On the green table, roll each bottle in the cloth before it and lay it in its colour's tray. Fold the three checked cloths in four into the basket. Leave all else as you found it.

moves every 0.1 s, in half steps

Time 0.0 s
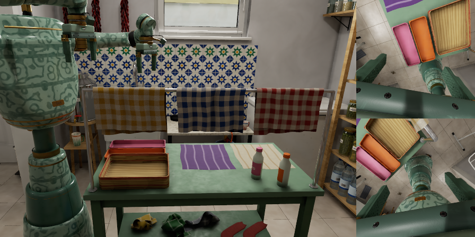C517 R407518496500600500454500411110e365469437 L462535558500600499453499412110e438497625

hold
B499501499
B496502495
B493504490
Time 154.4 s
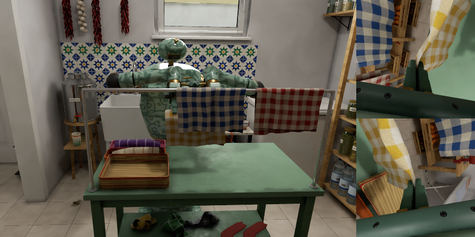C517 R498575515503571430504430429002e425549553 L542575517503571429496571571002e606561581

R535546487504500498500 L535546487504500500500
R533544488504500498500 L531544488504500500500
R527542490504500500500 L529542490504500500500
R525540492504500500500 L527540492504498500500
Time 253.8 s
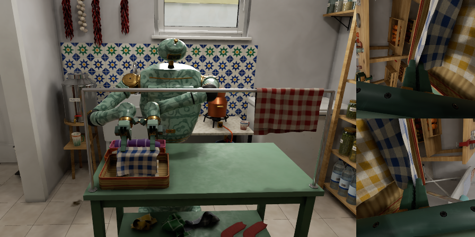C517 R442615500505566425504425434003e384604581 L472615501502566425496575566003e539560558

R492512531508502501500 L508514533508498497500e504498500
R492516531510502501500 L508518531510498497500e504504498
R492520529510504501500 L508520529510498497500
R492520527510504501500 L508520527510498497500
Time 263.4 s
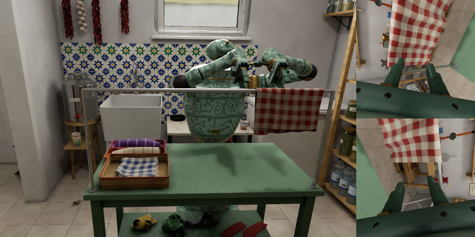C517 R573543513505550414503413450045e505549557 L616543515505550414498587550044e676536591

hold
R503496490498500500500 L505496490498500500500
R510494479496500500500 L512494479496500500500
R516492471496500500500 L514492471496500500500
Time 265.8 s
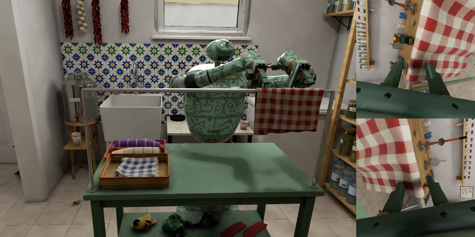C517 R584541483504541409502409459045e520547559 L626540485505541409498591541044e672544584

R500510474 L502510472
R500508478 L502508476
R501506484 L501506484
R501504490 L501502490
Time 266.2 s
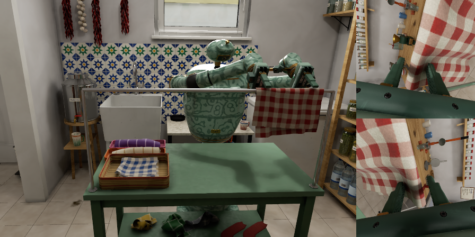C517 R584543478504541409502409459045e522548560 L627542480505541409498591541044e670545581

hold
hold
R500498502500498500497 L498500502500500500497
hold
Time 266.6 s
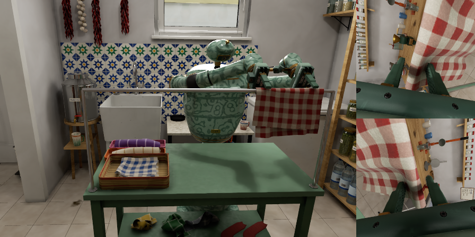C517 R584543478505541409502409459042e522548560 L627543480505541409498591541041e670546581

R500498502500500500497 L500498502500500500497
L500498502500500500497
R500498502500500500497 L500498502500500500497
L500498502500500500497
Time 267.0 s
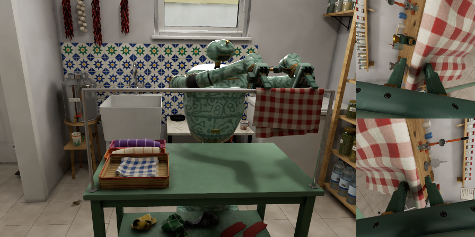C517 R584543478505541409502409459036e522548560 L627542480505541409498591541036e670545581

R498500500500500500497 L500498502500500500497
L500498502500500500497
R500498502500500500497 L500498500500500500497
L500498500500500500497
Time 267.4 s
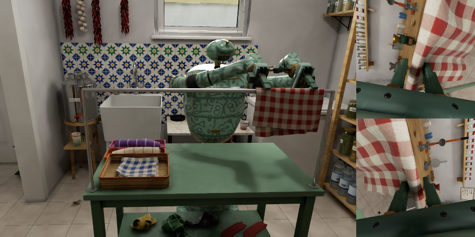C517 R584543478505541409502409459030e522548560 L627542480505541409498591541029e670545581

R500498502500500500497 L498500502500500500497
L498500502500500500497
R500498502498500500497 L500498502500500500497
L500498502500500500497
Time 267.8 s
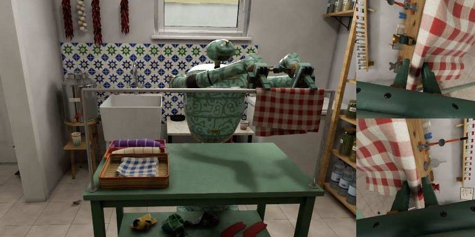C517 R584543478505540409502408460024e522548560 L627542480505541409497591541023e670545581

R500500502500500500497 L500498502500500500497
L500498502500500500497
R500500500500500500497 L500498502498500500497
L500498502498500500497
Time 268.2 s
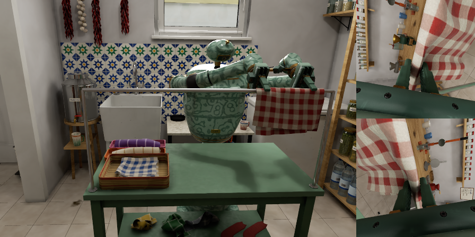C517 R584543478505540409502409460018e522548560 L627542480505540409498592540017e670546581

R500498502500500500497
L500498500500500500497
R498500502500500500497
hold
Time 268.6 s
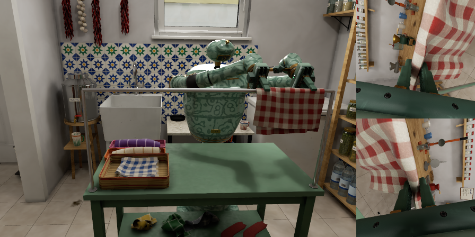C517 R584543478505540409502409460016e522548560 L627542480505540409498591540016e670546581

hold
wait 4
R500498504 L500496504
R499496508 L499496508
R499494512 L499494512
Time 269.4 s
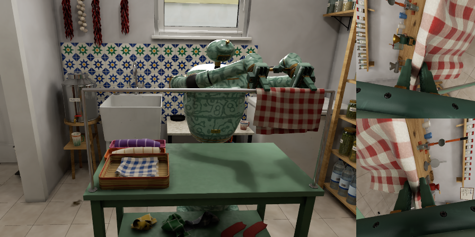C517 R584542478505541409502409460016e521548560 L627542481505540409498591540016e670546581

R499494514 L499492514
R499492516 L499492516
R499492516 L499492514
R499494514 L499494512
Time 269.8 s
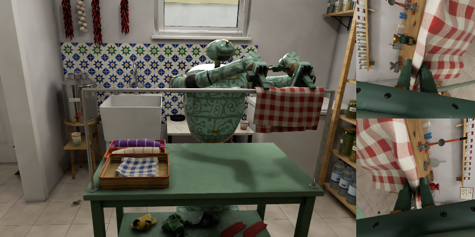C517 R584542480505540409502409460016e521548560 L627541482505540409498591540016e671545582

R499494512 L497494512
R499494512 L497494512
R499494514 L497494514
R499494514 L499494512
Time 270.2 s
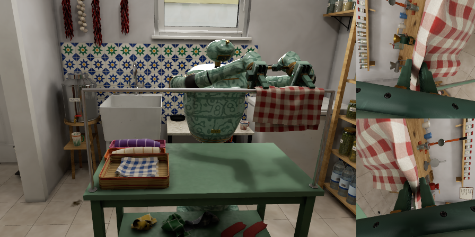C517 R584541482505540409502408460016e520548559 L626541484505540409498592540015e671545583

R501494512 L499494510e504492504
R501496508 L499496508500500500497e500492506
R500498506500500500497 L499498508
R498498506 L500498506502502500497
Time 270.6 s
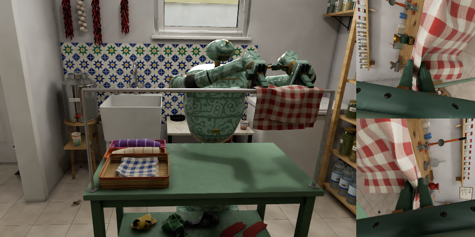C517 R584540484505540409502408460013e520548559 L626540486505540409498592540011e672544584

R500496506500500500497 L500494506
R499494508 L499494508500500500497
R499494510500500500497 L499496510
R499496510 L499496510
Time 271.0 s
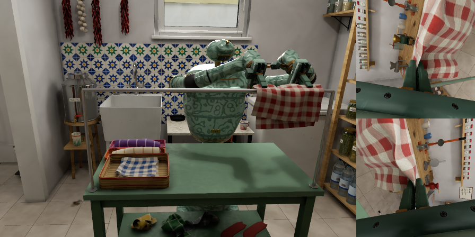C517 R584539485505540409502408460004e519548559 L626539487504541409498591541002e673543584

R499496508500500500497 L497496508
R500496506 L498496506
L500498502500500500507
hold
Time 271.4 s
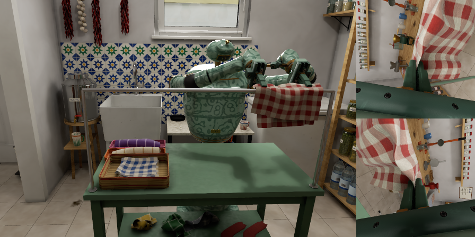C517 R584539486505540409502408460002e519548559 L626539488504541409498591541002e673543585

hold
R498500500500500500507
hold
hold
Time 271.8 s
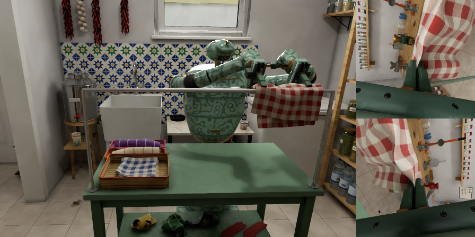C517 R584539486505540409502408460002e519548559 L626539488504541409498591541002e673543585

hold
hold
hold
hold
